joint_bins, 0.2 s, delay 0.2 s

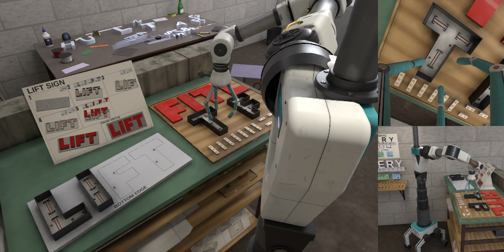R joints 61 113 -87 114 -89 63 -52, 233 -538 932, 0 0 -100, -60 -80 0, 78, tips 0 -45 199, 39 23 199, -39 22 199. Torso joints 435. Base. Camera 98 352 1549, 23 -76 -60, -96 -27 -3

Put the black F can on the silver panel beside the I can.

130 137 118 112 139 124 100 113 128 128 128 128 128 128 128 128 128 128 128 128 128
